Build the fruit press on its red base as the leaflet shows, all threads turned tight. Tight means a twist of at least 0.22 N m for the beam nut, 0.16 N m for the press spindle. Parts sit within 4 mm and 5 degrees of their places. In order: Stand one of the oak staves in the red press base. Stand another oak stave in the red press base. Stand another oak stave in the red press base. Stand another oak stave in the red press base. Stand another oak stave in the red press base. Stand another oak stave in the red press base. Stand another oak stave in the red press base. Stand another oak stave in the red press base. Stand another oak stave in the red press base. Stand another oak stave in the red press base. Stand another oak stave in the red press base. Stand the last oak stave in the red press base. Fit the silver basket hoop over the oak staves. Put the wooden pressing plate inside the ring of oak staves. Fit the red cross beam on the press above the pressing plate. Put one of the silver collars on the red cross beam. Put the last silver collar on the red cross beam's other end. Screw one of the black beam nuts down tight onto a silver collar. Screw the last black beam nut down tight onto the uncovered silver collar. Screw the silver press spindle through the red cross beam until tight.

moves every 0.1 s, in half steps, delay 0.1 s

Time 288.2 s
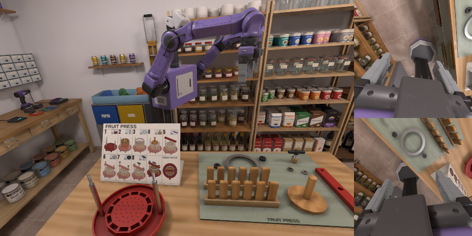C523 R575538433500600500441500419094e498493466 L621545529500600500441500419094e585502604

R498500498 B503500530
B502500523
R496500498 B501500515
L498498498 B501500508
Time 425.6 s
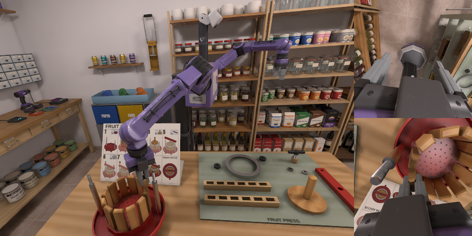C523 R461616370500600500412500452013e520524417 L678566551500600500487500401094e629516619

R500526500
R500512500
hold
hold
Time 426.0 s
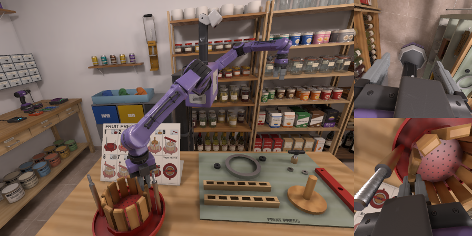C523 R461621370500600500412500452013e519526416 L678566551500600500487500401094e629515619

R500502500500500500516
hold
hold
hold
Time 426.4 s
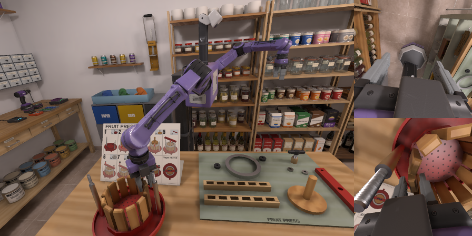C523 R461621370500600500412500452029e519526416 L678566551500600500487500401094e629516619

R500484502
R500456502
R514434506500500500503
R538424518
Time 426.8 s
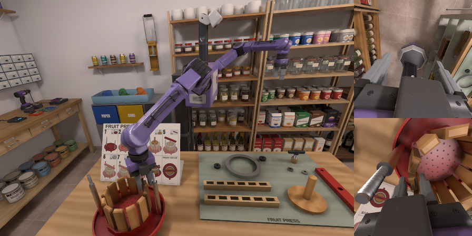C523 R461618370500600500412500452029e519525417 L678566551500600500487500401094e629516619

R568440532500500500504
R592470544e582446530
R606500550
R610520552
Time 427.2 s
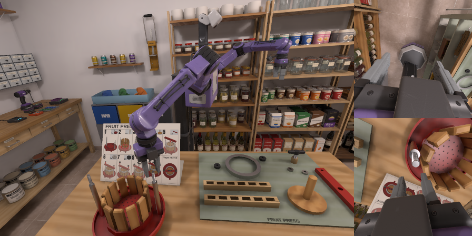C523 R472607375500600499412499452034e530514422 L678566551500600500487500401094e629515619

R610530550502500498504
R608532550
R608532552e568482538
R608530552
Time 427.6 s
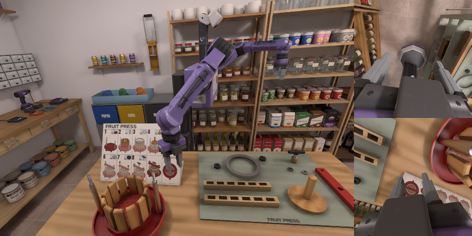C523 R492612384500600500412500452038e544508429 L678566551500600500487500401094e629515619

R608530552502500500504
R608530550
R608530550
R606530550500500498500e552492546
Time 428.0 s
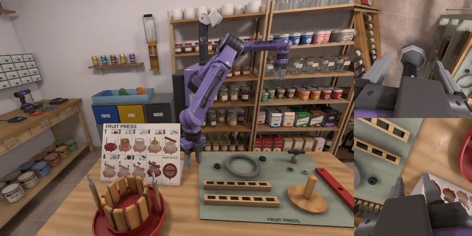C523 R512618394499600500412499452042e556505437 L678566551500600500487500401094e629515619

R606530552500500498504
R608530552
R608530550
R606530550
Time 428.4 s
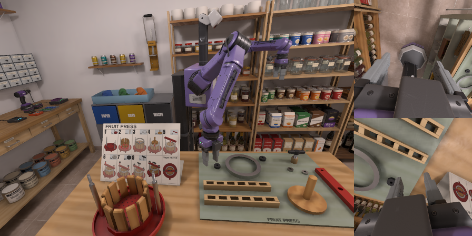C523 R533624404500600500412500452046e566504446 L678566551500600500487500401094e629515619

R604536548500500498503e542508540
R600546546
R584558540
R558568528
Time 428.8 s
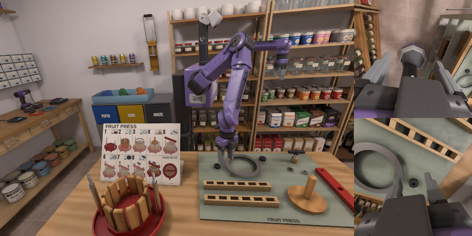C523 R552630413500600500412500452049e574505453 L678566551500600500487500401094e629515619

R532558514
R512532504
R504510500
hold
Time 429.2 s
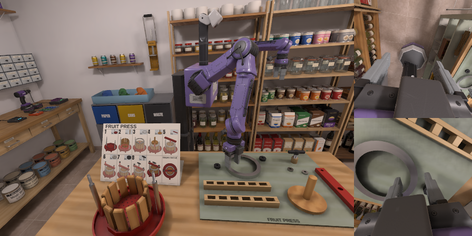C523 R560641417500600500412500452049e576510450 L678566551500600500487500401094e629515619

R500498500500500500500
R500498500
hold
hold
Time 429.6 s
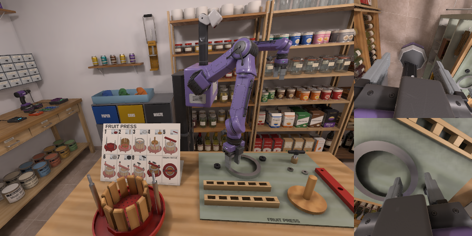C523 R560641417500600500412500452049e576510449 L678566551500600500487500401094e629515619

hold
R498520498e502516486
R496540496e500530468
R496556496
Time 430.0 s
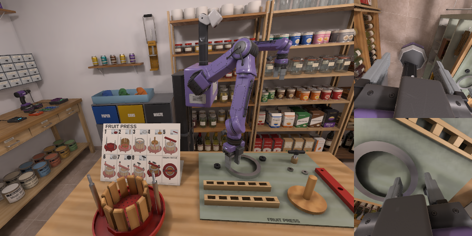C523 R560642417500600500412500452049e576511449 L678566551500600500487500401094e629515619

R498554498500498500500
R498540500
R500520500
hold
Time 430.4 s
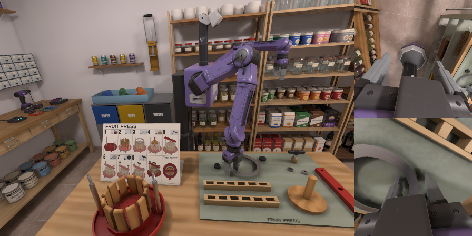C523 R559652416500600500413500451049e575518441 L678566551500600500487500401094e629516619

hold
hold
R500500500500500500460
R500500500500500500460
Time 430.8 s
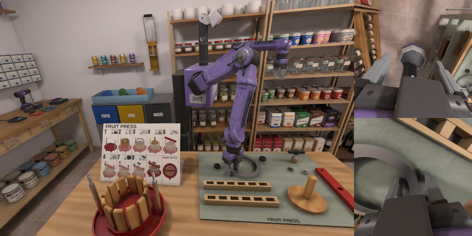C523 R560652416500600500413500451049e575518440 L678566551500600500487500401094e629515619

R500500500500500500460
R498500500500500500481
hold
hold
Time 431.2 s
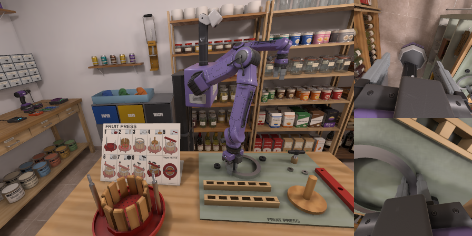C523 R560652416500600500413500451019e575518440 L678566551500600500487500401094e629515619

R498486500500502500500
R494460498500506500500
R482438492500516498500
R460424484500530498500e490456532
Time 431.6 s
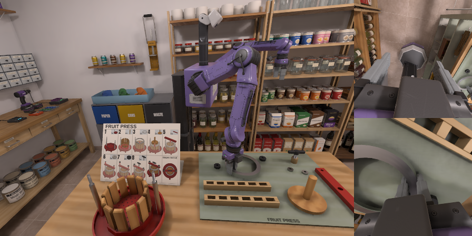C523 R559650416499600500412499453019e575516442 L678566551500600500487500401094e629516619

R442426474502540498500e488464522
R430430466502542500500e486472514
R426436462500544500500e482478506
R422436462500544500500
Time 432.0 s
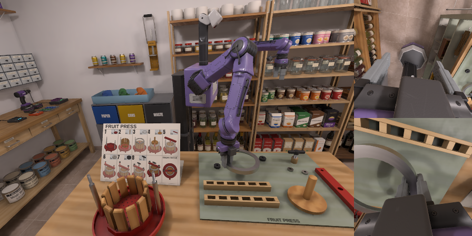C523 R550636412500600500404500473019e573509447 L678566551500600500487500401094e629515619

R422436462500544500500
R420436464500542500500
R422436464500542500500
R422436462500544500500
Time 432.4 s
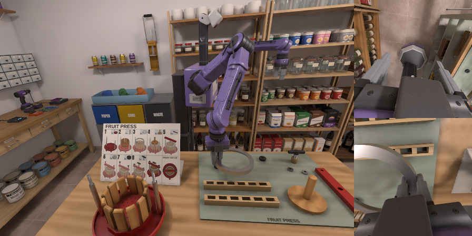C523 R535625404500600500400500502019e569505447 L678566551500600500487500401094e629515619

R422436462500544500500e480496484
R422436462498544500500e478498482
R422436462498542500500e474498480
R422436464498544498500e468498476
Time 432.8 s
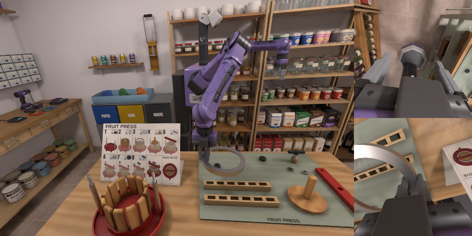C523 R521613397500600500405499530019e565504444 L678566551500600500487500401094e629515619

R420436464498544498500
R420438464500544500500
R418440464500542500500
R420442466498542500500
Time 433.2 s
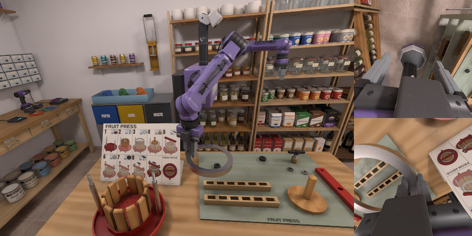C523 R506601390500600500417500557019e559504439 L678566551500600500487500401094e629515619

R418442468498542500500
R418444472498542500500
R416446474498542500500e446508470
R416450474498544500500e444510472
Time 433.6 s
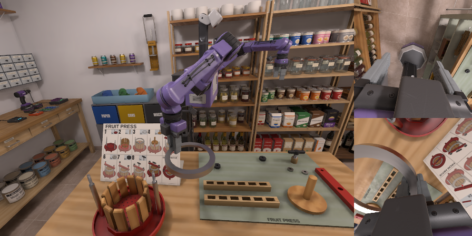C523 R490590383500600501436499577019e550504434 L678566551500600500487500401094e629515619

R414454478498544500500e440510472
R412458482498544500500e434510476
R408466490496542500500e430512478
R404478498496542500500e428516480
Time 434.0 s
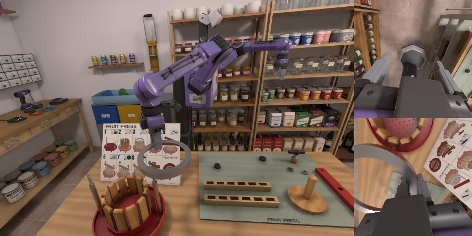C523 R474582379500600501461499592019e539506428 L678566551500600500487500401094e629515619

R398492506498542500500e426522480
R396510510498542500500
R408534512498536500500e436542476
R434556510496526502500e458550472
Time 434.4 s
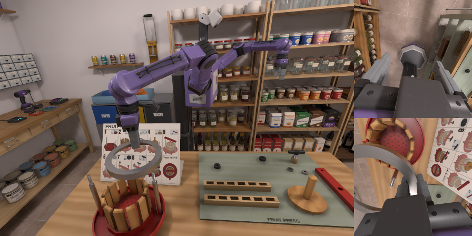C523 R455580379500600501489499599019e524511424 L678566551500600500487500401094e629515619

R462554506496516502500e480540478
R484532502e492522488
hold
hold
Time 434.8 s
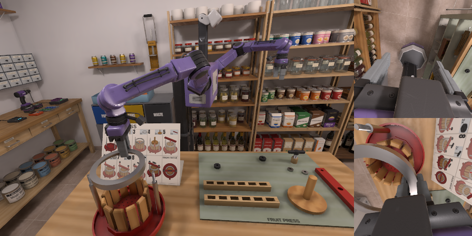C523 R446590380500600501502499600019e518518420 L678566550500600500487500401094e629515619

hold
hold
R500500500500500496500
R502502500504500492500e486514496
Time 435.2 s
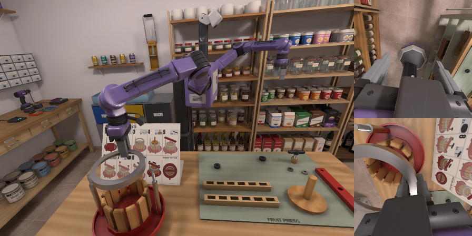C523 R446590380500600500502500600019e518518420 L678566551500600500487500401094e629515619

R502502502506500490500
R500506502506500492500e484524490
R500526502502500494500
R500550502
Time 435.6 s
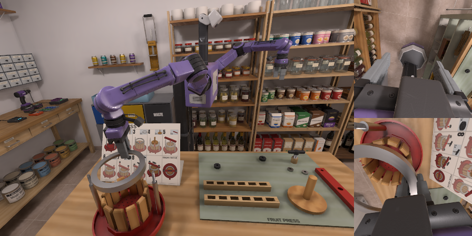C523 R446591380505600505502495600019e515521419 L678566551500600500487500401094e629516619

R500576500e494536486
R500590500
R500584500
R502566500
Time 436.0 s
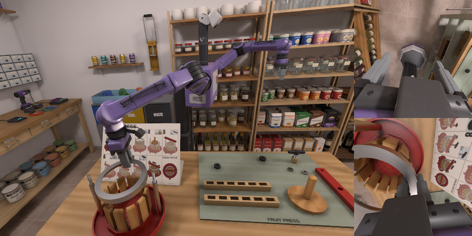C523 R446604380507600506502494600019e514528416 L678566551500600500487500401094e629516619

R500544502
R500532502
R502526502
R502526500
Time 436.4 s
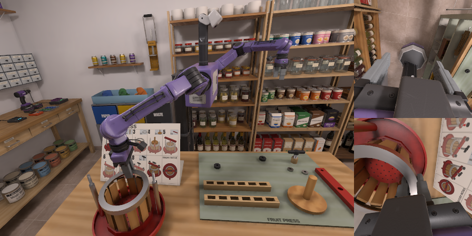C523 R446615380507600506502494600019e512532415 L678566551500600500487500401094e629516619

R500518502
R500508502
hold
hold
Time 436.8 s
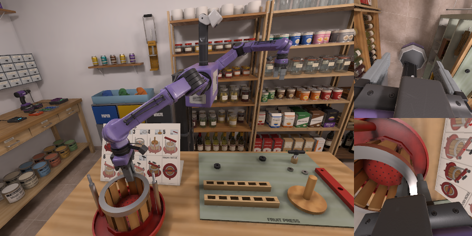C523 R446619380506600504502496600019e511533415 L678566551500600500487500401094e629516619

R500500502504500498516
hold
hold
hold
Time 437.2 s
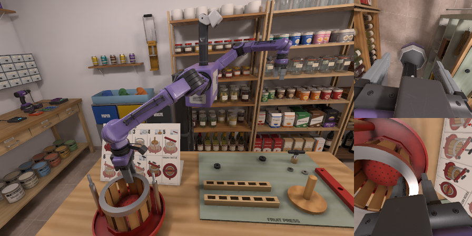C523 R446619381507600506501494600035e511534415 L678566551500600500487500401094e629516619

R502496500
R504472500
R514448498
R550446496498500502500
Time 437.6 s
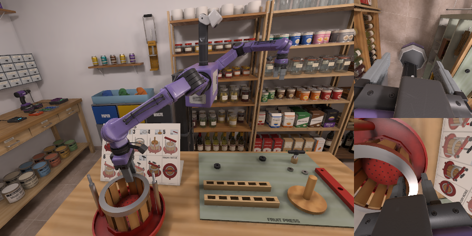C523 R446616380507600506502494600035e511533415 L678566551500600500487500401094e629516619

R592464496498500502503
R622484494
R632496494500500502500e598454516
R632502492e596464518
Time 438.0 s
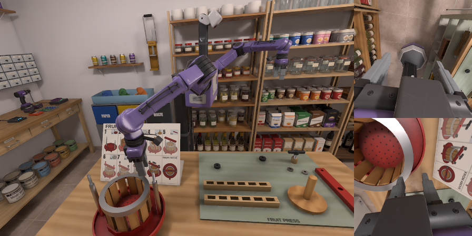C523 R463610380506600504502496600038e523523417 L678566551500600500487500401094e629516619

R630504492e592472522
R628506492500500500500e586474528
R628506494500500500503e582478532
R630504494e578482536
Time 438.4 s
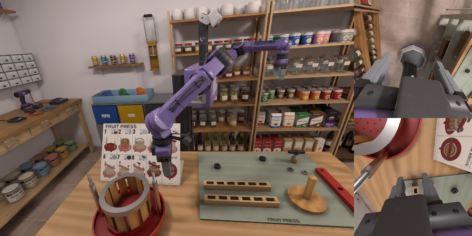C523 R487610378504600504502496600039e541517421 L678566551500600500487500401094e629515619

R630504494500500500500e576486538
R628504492498500500500e572490540
R628504492e568492542
R628504492e562496542
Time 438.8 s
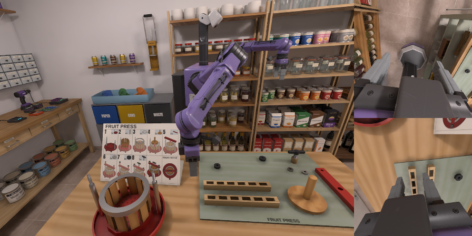C523 R511611377504600503502497600041e556514429 L678566551500600500487500401094e629515619

R628504494500500500503e560500542
R628504494e556502540
R628504492e552506540
R628504492498500500500
